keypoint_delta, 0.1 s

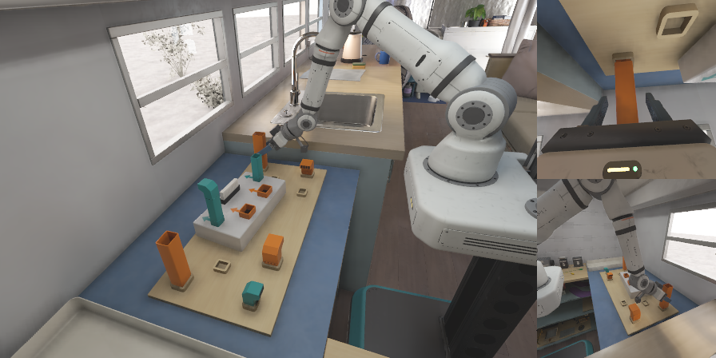R -50 521 1014, -73 63 26, -33 0 -94, 67. Camera 628, -3 55 84, 100 6 0

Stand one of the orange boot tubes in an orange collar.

R488507503494500486506501518
